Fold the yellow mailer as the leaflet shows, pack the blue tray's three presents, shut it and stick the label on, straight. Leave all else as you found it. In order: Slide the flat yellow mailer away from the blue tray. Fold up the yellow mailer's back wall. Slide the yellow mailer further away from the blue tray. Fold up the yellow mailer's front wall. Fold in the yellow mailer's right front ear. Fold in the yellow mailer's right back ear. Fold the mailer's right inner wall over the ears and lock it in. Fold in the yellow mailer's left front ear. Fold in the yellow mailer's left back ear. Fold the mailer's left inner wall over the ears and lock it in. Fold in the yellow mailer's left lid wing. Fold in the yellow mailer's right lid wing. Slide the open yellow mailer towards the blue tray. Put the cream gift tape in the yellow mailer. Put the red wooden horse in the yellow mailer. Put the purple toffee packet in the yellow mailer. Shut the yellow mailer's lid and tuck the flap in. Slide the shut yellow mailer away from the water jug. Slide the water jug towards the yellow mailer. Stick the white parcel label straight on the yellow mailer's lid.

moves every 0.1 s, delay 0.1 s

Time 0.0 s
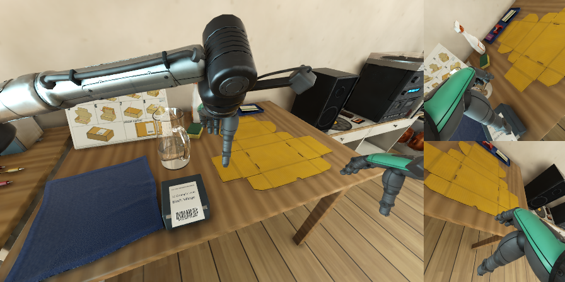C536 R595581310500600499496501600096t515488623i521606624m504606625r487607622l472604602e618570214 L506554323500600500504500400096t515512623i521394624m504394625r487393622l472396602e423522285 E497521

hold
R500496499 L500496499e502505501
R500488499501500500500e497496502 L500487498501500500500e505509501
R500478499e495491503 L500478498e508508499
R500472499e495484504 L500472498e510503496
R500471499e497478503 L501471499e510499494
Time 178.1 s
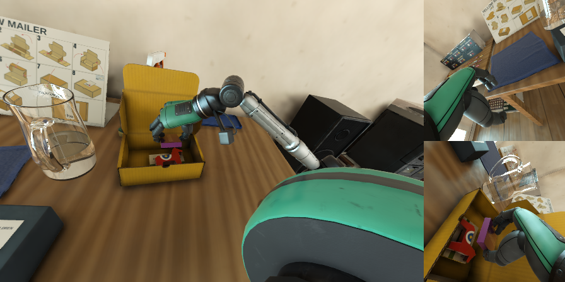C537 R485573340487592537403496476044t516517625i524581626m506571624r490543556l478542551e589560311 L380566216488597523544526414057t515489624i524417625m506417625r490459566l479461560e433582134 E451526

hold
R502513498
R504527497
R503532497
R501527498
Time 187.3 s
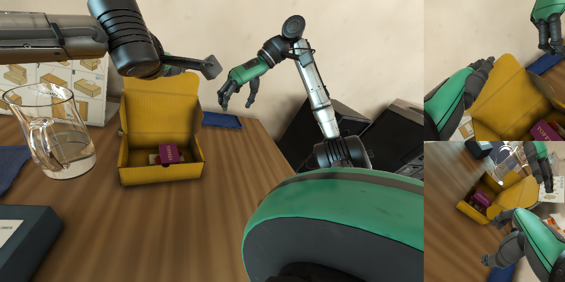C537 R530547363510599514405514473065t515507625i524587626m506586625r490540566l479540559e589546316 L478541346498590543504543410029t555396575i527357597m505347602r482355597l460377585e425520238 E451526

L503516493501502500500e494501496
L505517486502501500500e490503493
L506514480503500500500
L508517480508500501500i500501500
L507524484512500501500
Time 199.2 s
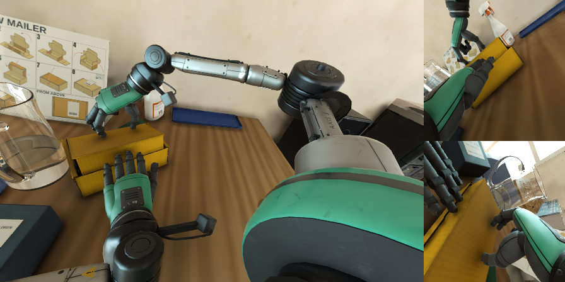C537 R449574342486597520419501441061t515509624i525585625m506585625r490540566l479540559e554517330 L475589302481591538539542418030t555396575i527357597m504346602r482355597l460377585e416546230 E451526

L494468507493500496500m500501501
Ri501500500 L488475513493500497500m501502502
L485486517495500497500m501502502
Ri500501500 L483501520497500499500
R500501500 L485513518
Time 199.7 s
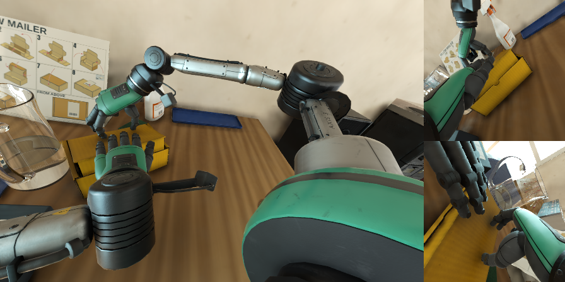C537 R449574341487597520419501441060t515509624i526584625m506585625r490540566l479540559e554517330 L472576306486595528542531415030t555396575i527357597m504346601r482355597l460377585e414540229 E451526

R500498500i499500500 L493520508e499506498
R500495501500500500500i499500500 L501522498e500508499
R499493501 L505522494e501509499
R499493500500501501500i499500500 L505523494e502511500
R499495500 L504524495m500501501e502511500
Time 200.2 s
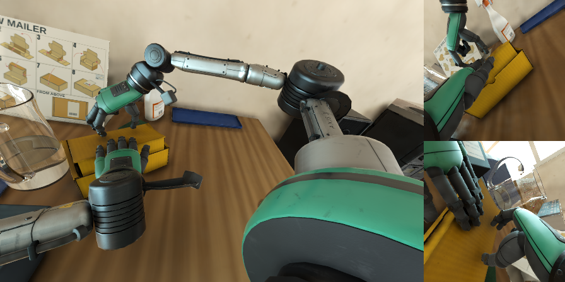C537 R449573342487597520419501441061t515509624i525584625m506585625r490540566l479540559e554516330 L469585310486595527542530415030t555396575i527355595m504347601r482355597l460377585e414544229 E451526

Ri499500500 L503522497e502510500
L502512499i500502502
L501505499i500501501
Lm500502503
hold
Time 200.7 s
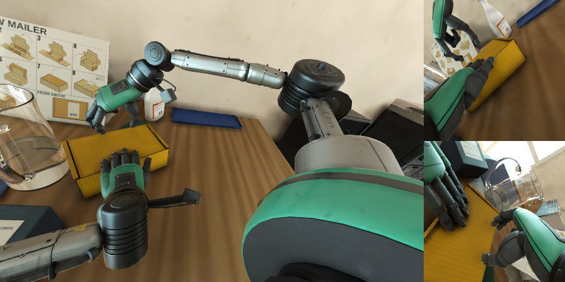C537 R449572342486597520419501442061t515509624i524585625m506585625r490540566l479540559e554516330 L470594309486595527542531415030t555396575i527357597m504346600r482355597l460377585e414548229 E451526

hold
R500502499 Lm501503504r501501501
R500511499498498502500
R500519499497497503500 L500501500
R500521500 L500502500
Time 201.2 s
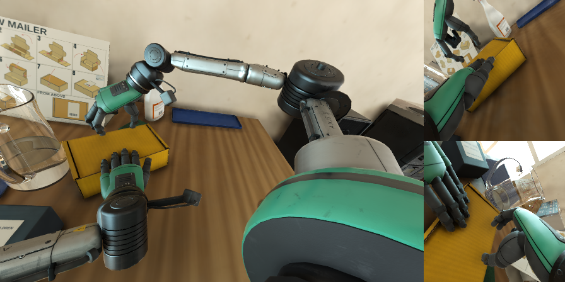C537 R449574341485597519419500441061t515509624i524585625m506585625r490540566l479540559e554517330 L470594309486595528542531415030t555396575i527357597m504345601r483355597l460377585e414548229 E451526

R500516500 Lm500504504
R500510500 Lr500500501
R502507501 L501501499499501499500
R508505501499502500500 L505502498499502499500m501504505
R516505500499504500500 L510502497499504499500m501504505r500500499
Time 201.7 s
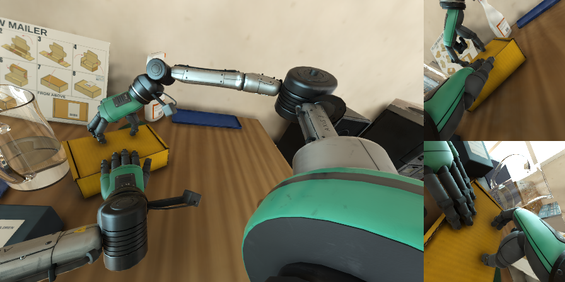C537 R448580342483597518420497440061t514509624i523585625m506585625r490540566l479540559e554520331 L470594309486595528542531415030t555396575i527357597m504346601r483354597l460377585e414548229 E451526

R525505499499506500500 L516501494499507500500r500501500
R531505498500508500500 L521500492499509500500
R534506498500509500500t505497500 L522500492499510500500
R534506498499510499500t505496500 L522501492498510499500r500499498
R534507498499510499500t506496501i501497501 L521501492498510499500
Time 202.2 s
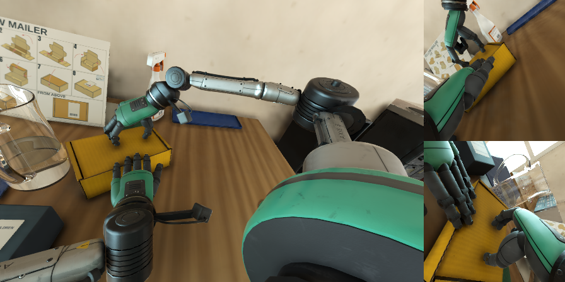C537 R460580341484597520414496449060t512511624i523587625m506585625r490540566l479540559e568522328 L477594306489595530532532411030t555396575i526356596m504347602r482356599l460377585e415549229 E451526

R534507498499509499500t506496501i501496501 L522500492499510499500m502503503r500498497
R535507498499509499500t506495501i501494501 L522500493499510500500
R535508498499509499500t507495500 L522500493499510500500r501498496
R535508498499510498500t507495500i500493500 L521501494499510500500m503503503r501498496
R535507498499510498500t504499500i500499500m500499500 L521501494499510500500r501497494
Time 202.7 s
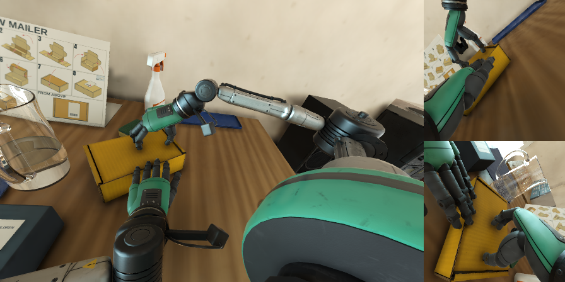C537 R476580339487597522407496463061t513511624i524587626m506585625r490540566l479540559e585533320 L488593302494595530517531406029t555396575i527357597m503347602r482356599l460377585e416549230 E451526

R535507498499510498500t502506500i499498500m500497500r500500499l500500499 L521501494499510500500r500496493
R533507498499509499500t501510500i499496500m500495500r500500497l501500497 L520500495499510500500m504504504r500496492
R527507498500507499500t502505500m500497500 L516500496500508500500r500498496
R519506499500505499500t502497501i500493500r500500497l501500497 L510501498500505500500r499500500
R511505500t502492501i501493500m500502500r500500497l500500498 L505500500m499498498r500502503
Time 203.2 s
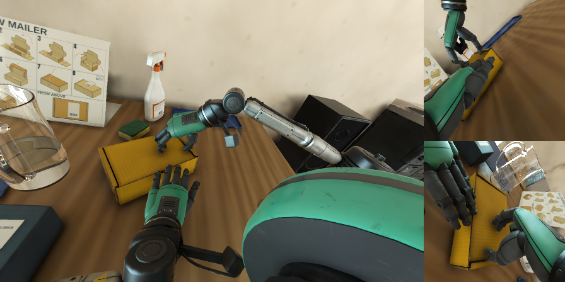C537 R492580338490597524403495478049t513521623i523590625m506581625r490540563l479540557e597549308 L498594299499595531502531405028t555396575i527357597m506349604r483353594l460377585e418550232 E451526

R505505500499501498500t502491501 Lm498497497
Ri501495500r499501499 Lr500502502
Rt502493500i501496500m500501500r499501500l500500501
R502502500t501494500m500501500r500501502 L500495499
R501494500500500499500r500500502l500500502 L501480494499500499500
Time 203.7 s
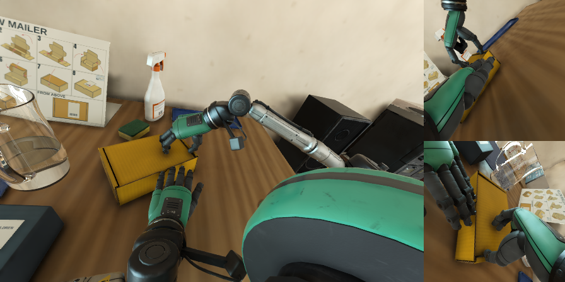C537 R494580337491597523402496480053t514517624i523587625m506583625r490541561l479540555e598551305 L499594298500595531500531405029t555396575i527357597m505347602r482355597l460377585e418550232 E451526

R498484503500498500500t501494500r500500502 L496465490499499498500e493485497
R491477509498494499500t500497500i500498500m500499500r500499504l500499503 L480458489499496496500e482482486
R484478515495489497500t500497500i500501500m500501500r500500502 L462458490498493494500e473484472
R478486521493485495500i500501500r500500502l500500502 L451460492497492493500e469487463
R476493524492484495500l501500501 L449462492497492493500e470488459
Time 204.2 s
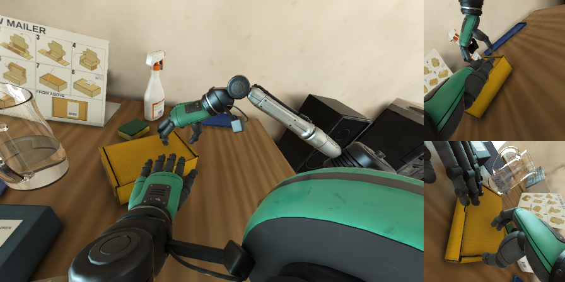C537 R491572340491598519404497473058t515511624i524584625m506583625r490540565l478539559e593544312 L492577294503596529507529404029t555396575i527357597m505347602r482355597l460377585e411544226 E451526

R476498525492484495500 L449463492497492493500e474489458
R474498527493484496500 L449461493497492493500e478489458
R470501531494486497500 L449461493497491492500e482490460
R469507533496490498500 L448462493497491492500e485490461
R475517527498495499500 L448463493498491493500
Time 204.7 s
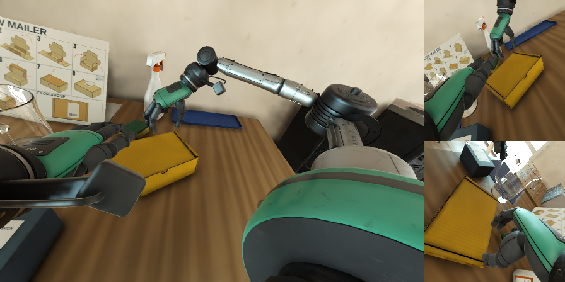C537 R478571354496600504415499447060t515509624i524585625m506584625r490540566l479539560e571521326 L466557290513596526524522406029t555396575i527357597m505347602r482355597l460377585e398538205 E451526

R485525518 L448463492498492493500
R495530508 L447467491497492492500
R501528500 L444471492497491492500
R506522492 L440479492496491492500
R511514488 L438487492496491492500
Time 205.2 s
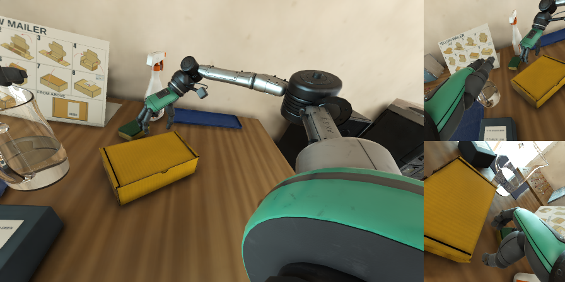C537 R471583361497600502418499443060t515509624i524585625m506584625r490540566l479539560e557521330 L439539285522594524541513410029t555396575i527357597m505347602r482355597l460377585e394535188 E451526

R515506486500503500500 L438497492497491491500e499503475
R517502485500505500500 L439507495497491491500
R518500484500507500500 L442522501497490491500
R519500483500508500500 L449534507497490492500
R519500482500509500500 L458545513497490492500
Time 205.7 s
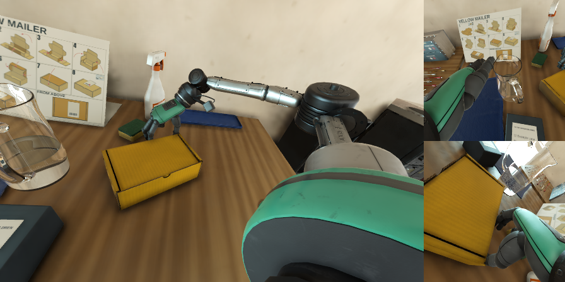C537 R479587354497600502414499449060t515509624i523585625m506584625r490540566l479539560e569524327 L408540283534591523556500417029t555396575i527357597m505347602r482355597l460377585e394537177 E451526

R520500481500509500500 L466550517498491492500
R519500480500509500500 L472554519498491493500e502517508
R518500480499508500500 L475555520498491493500e502517511
R517500480499508500500t501499501 L476556521499491493500e503518514
R515500480500509500500i501500501 L479550519499492494500
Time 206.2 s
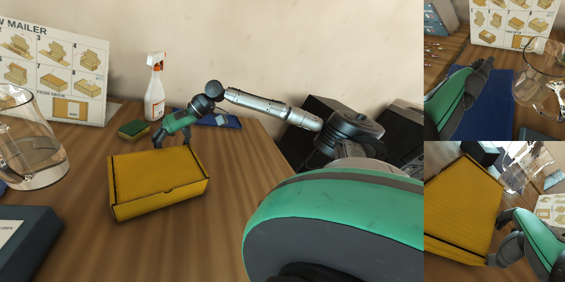C537 R488587345497600503407498463060t514509624i523585625m506584625r490540566l479539560e586534319 L390565291543587525567487427029t555396575i527357597m505347602r482355597l460377585e395546180 E451526

R513499481500508500500 L488529512
R511499484500506500500 L497510504500498500500
R509500487500505500500t501501500e510510488
R506500490500504499500
R503500495i500500499 L501499500
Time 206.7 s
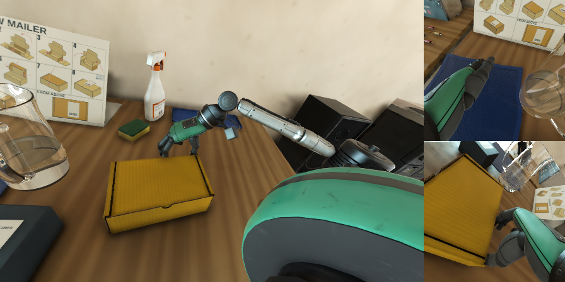C537 R494587336497600503403498475062t515508625i524585626m506584625r490540566l479539560e595545311 L384578296546584527572482432029t555396575i527357597m505347602r482355597l460377585e396551184 E451526

hold
hold
hold
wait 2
Lt506503502i500502503m499500501
Lt521523514i499511512m500508508r500513511l500501501
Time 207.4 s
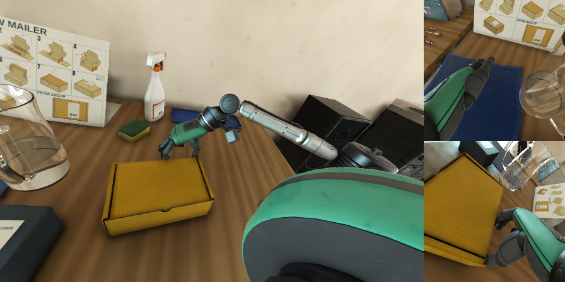C537 R495587335498600503403499477061t515509625i524585625m506584625r490540566l479539560e595546310 L384578297546584527572483432029t555396575i527357597m505347602r482355597l460377585e396551184 E451526

Lt520552532i498525521m501524517r503557523l504530518
Lt493579544i497532522m502532518r506594498l514569509
Lt449589536m501530513r507584457l518577477
Lt446565518m501520507l511550459
Lt459536502i500506503m500514503
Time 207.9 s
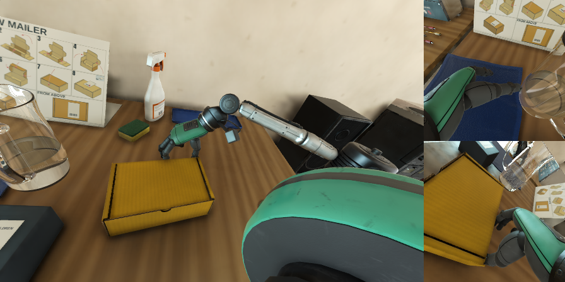C537 R495587335498600503403499477061t515509625i524585625m506584625r490540566l479539560e595546310 L384578297546584527572483432076t558475622i524389622m506379622r488451598l471447594e396551184 E451526

Lt484515497l503500487
Lt492506498i500502501r500500495l502500495
Ll501499497
R500499500i500498500m500499500 L500500500t498498500i500504501m500502500
R499493504t500505499i500492500m500493500 L504505504501500499500t499492501i500510501m500508500
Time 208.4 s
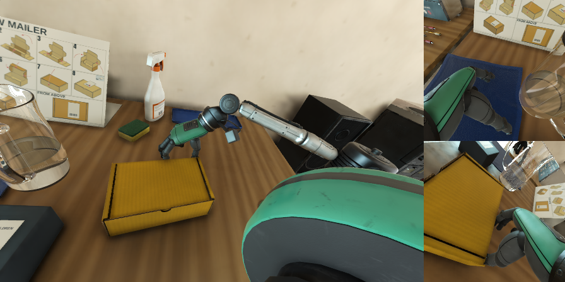C537 R495587335498600503403499477061t515509625i524585625m506584625r490540566l479539560e595546310 L384578297546584527572483432096t516512623i524394624m506393625r490460567l479461560e396551184 E451526

R497484509t500510499i500489500m500489500 L510512509t500489501i500512501m500512500
R497473509t500510500i500495500m500495500 L513517512501500499500t500486501i500512500m500512500
R498464506t500504500i500496500m500496500 L513517512501500499500t500487500i500511500m500512500
R500461505499504504500t500503500 L513514512502500499500t500488500i500511500m500512500
R500463508498509507500 L514512511t500499500i500501500m500501500
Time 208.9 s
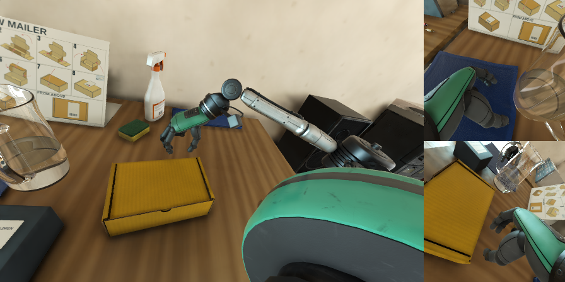C537 R494577338498600503403499477042t516518624i524576625m506576625r490540566l479539560e593543313 L388584301547583528571483432071t515496625i524411626m506408625r490460566l479461560e397554187 E451526

R501473512496515511500t499500500 L514508511501500499500t500494500i500503500m500503500r500500499l500500499
R500482516496519514500t500501500i500499500m500499500 L513504512t500497500i500503500m500504500r500501500l500501500
R500492512497514511500t500506499i499497499m500497499r500500499l500500499 L511501510500500500500m500505500r500500501
R500496505499506506500t500501500i499500500m501500500r500499500l500501500 L511500509t500500499i500500499m500501500r500500501l500500501
R500499501i500501500r500500501 L510499508t500494500i500503500m500502500r500499499l500499499
